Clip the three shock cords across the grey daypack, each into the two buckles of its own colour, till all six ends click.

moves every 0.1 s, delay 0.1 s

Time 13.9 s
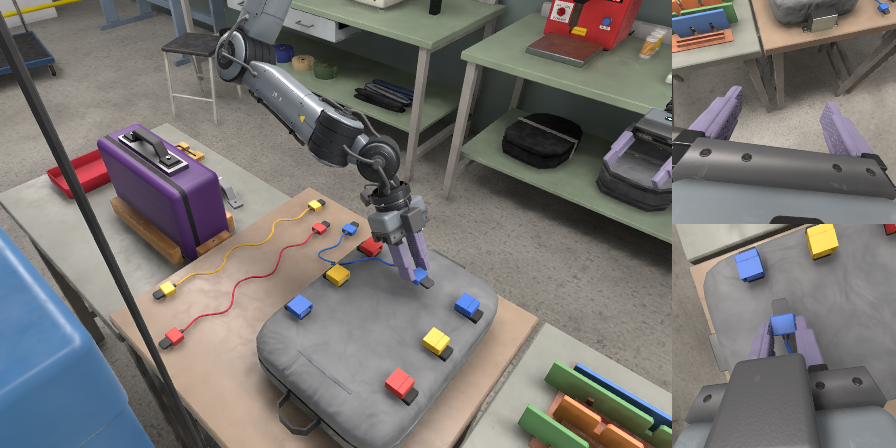C542 R540653387535586462427499431029e457588467 L649634439437566458454513588094e703512464

R520514496500493499500
R510510496500497500500
R503505498
hold
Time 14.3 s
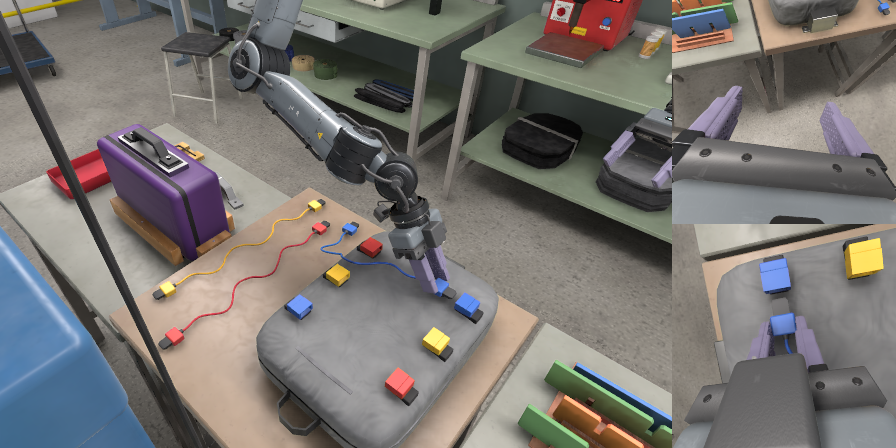C542 R548659385538586466434500425029e464590462 L649634439437566458454513588094e703512464

hold
hold
R502501498
R505502495
R508501493
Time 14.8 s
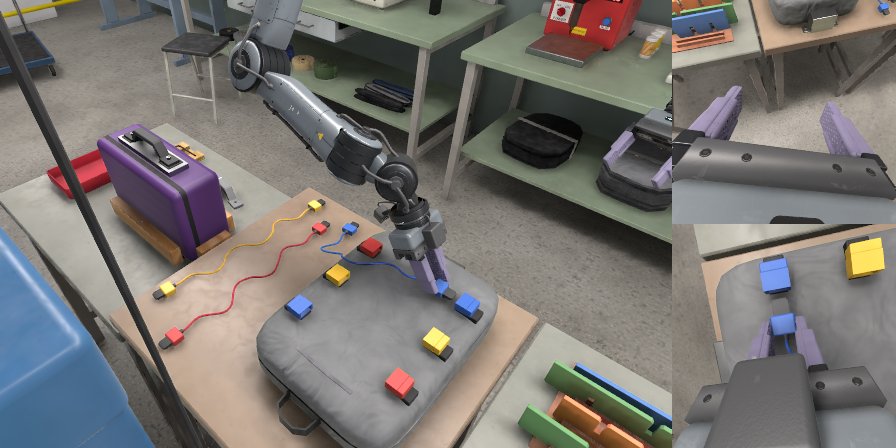C542 R548659385538586466434500425029e465590462 L649634439437566458454513588094e703512464

R509500492
R508500492
R508500493
R509499492
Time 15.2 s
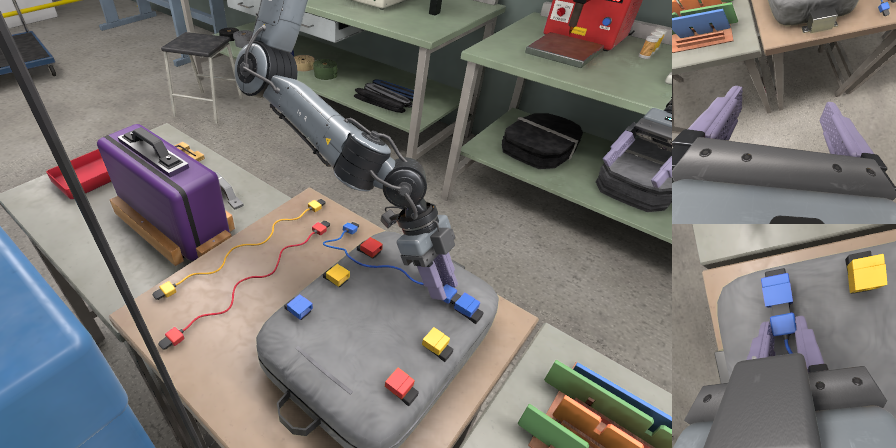C542 R551660382538586466434500425029e468591459 L649634439437566458454513588094e703512464

R510499492499500499500
R511498490498500498500
R513497488498500497500
R511497490
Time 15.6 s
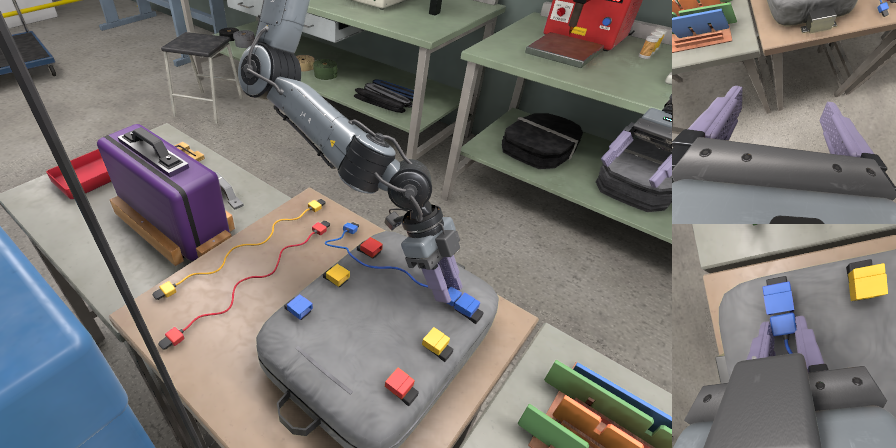C542 R553659381538586466434499425029e470591457 L649634439437566458454513588094e703512464

R511497490
hold
hold
R506498494498501498500
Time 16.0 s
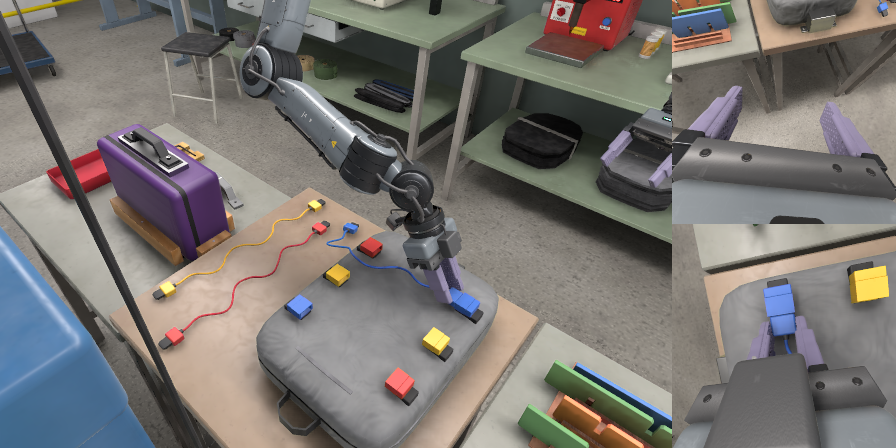C542 R553659380538586466434500425029e471591457 L648634440437566458454513588094e703512464

R502499498499501499500e495499500
R500500500
R498500501500500499500
R498500502
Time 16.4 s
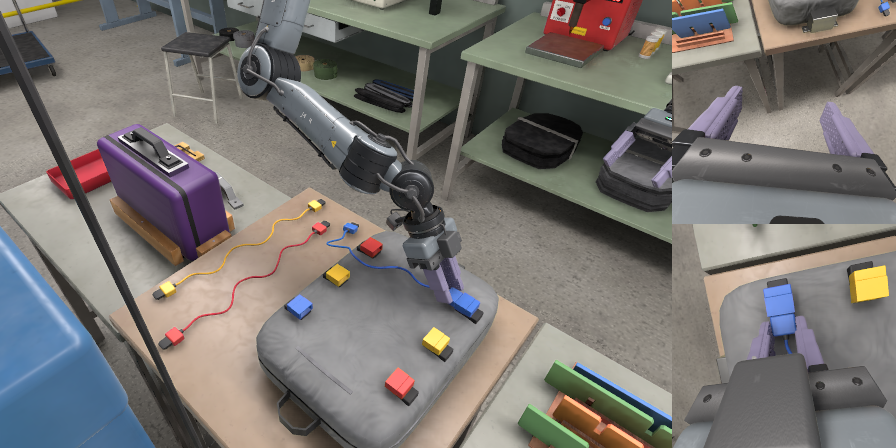C542 R553660380538586466434500425029e470591457 L649634439437566458454513588094e703512464

hold
hold
hold
R499500501500500500515
R499500500
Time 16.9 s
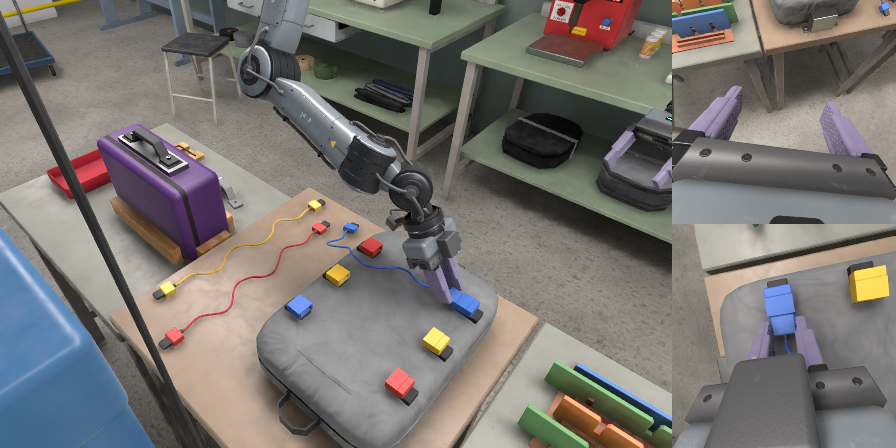C542 R553660380539586466434500425029e469591457 L649634439437566458454513588094e703512463

R500500500
hold
hold
hold
